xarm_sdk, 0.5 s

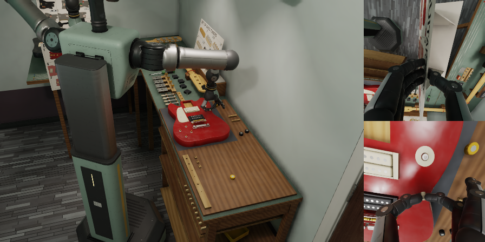R 493 -405 67, 1 -1 -100, 78 -63 1, 3, tips 0 -13 129, 23 87 140, 0 8 131, -23 90 139. L 434 412 401, 5 5 -100, 72 69 8, 0, tips 0 9 144, 23 -6 146, 0 -6 146, -23 -6 146. Base. Camera -1059 -747 1122, 77 26 -59, 33 -94 2
right.set_servo_cartesian([493.1, -404.5, 67.3, 179.3, 0.2, 51.3])
right.set_gripper_position(21)
right.move_thumb(0.0, -12.8, 129.0)
right.move_index(23.0, 87.3, 140.3)
right.move_middle(0.0, 7.9, 130.6)
right.move_ring(-23.0, 89.7, 139.1)
left.set_servo_cartesian([434.4, 412.4, 401.3, 175.6, 0.0, 134.2])
left.set_gripper_position(0)
left.move_thumb(0.0, 9.0, 143.7)
left.move_index(23.0, -6.4, 145.7)
left.move_middle(0.0, -6.1, 145.6)
left.move_ring(-23.0, -6.1, 145.6)
base.move(0.0, 0.0, 0.0)

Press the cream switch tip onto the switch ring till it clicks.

right.set_servo_cartesian([495.0, -402.6, 67.2, 179.7, 34.7, 58.1])
right.set_gripper_position(0)
right.move_thumb(0.0, -8.9, 127.0)
right.move_index(23.0, 77.9, 144.7)
right.move_middle(0.0, 2.0, 127.7)
right.move_ring(-23.0, 79.1, 144.6)
left.set_servo_cartesian([434.3, 414.6, 401.4, 175.6, 0.1, 134.2])
left.move_thumb(0.0, -12.7, 130.9)
left.move_index(23.0, 6.8, 139.5)
left.move_middle(0.0, 8.8, 137.6)
left.move_ring(-23.0, 7.1, 139.4)
base.move(0.1, 0.2, 0.0)
